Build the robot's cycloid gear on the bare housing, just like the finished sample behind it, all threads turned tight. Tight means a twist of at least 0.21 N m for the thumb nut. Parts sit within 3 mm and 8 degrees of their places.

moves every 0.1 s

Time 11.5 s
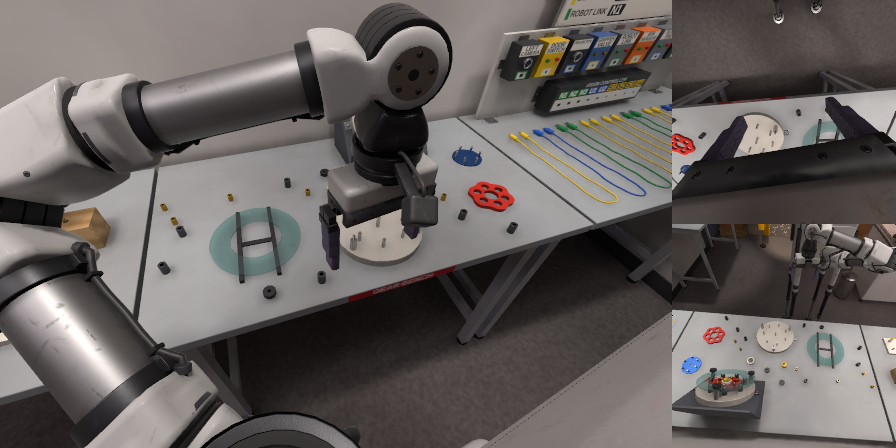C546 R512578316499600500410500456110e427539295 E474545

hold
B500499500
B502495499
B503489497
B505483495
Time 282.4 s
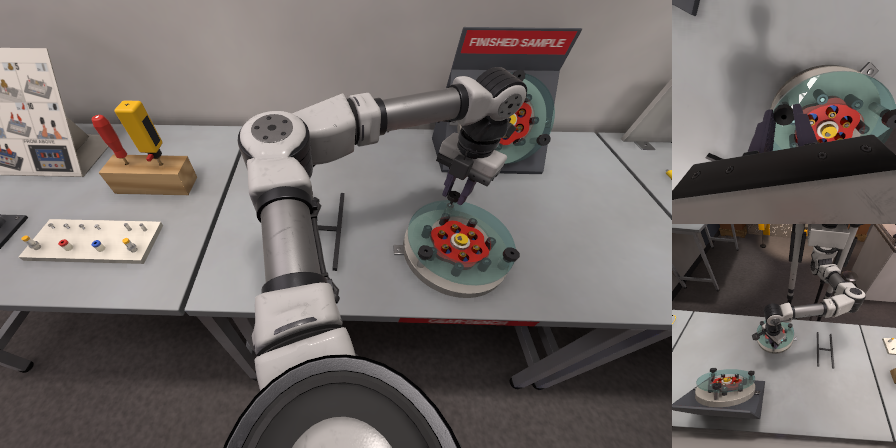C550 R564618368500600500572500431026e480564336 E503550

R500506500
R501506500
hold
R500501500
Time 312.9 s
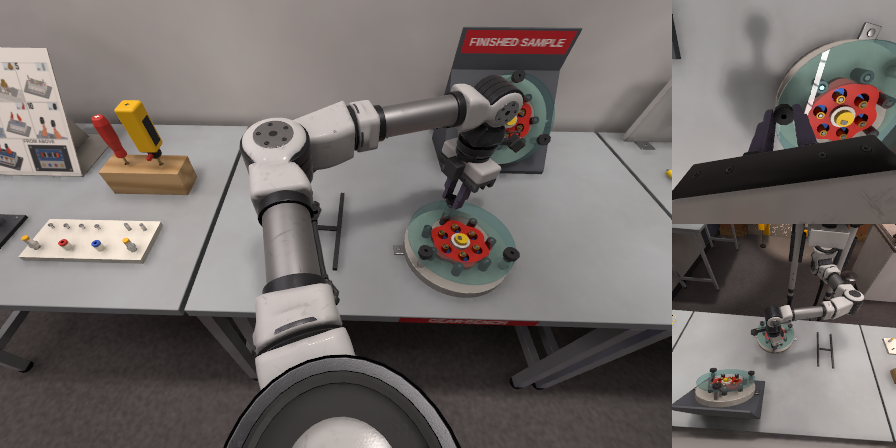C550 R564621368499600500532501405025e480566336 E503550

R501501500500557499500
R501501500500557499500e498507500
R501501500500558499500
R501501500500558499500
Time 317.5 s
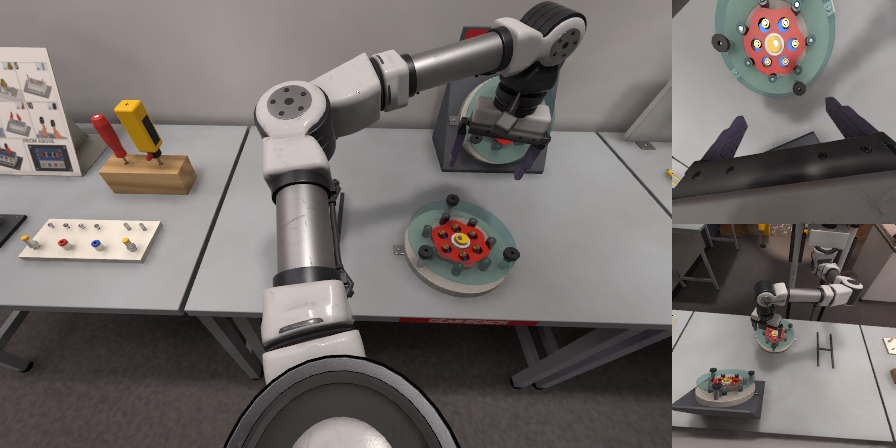C550 R571596365500600500405500532110e488554336 E503550

hold
hold
hold
hold
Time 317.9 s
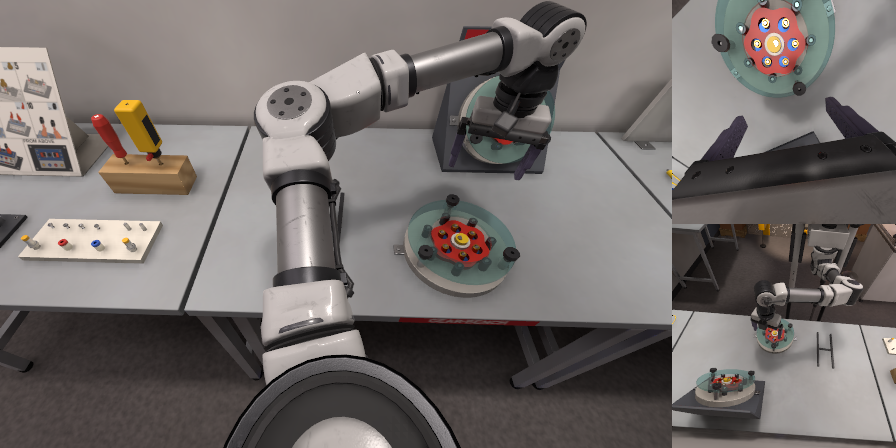C550 R571596365500600500405500532110e488554336 E503550

done
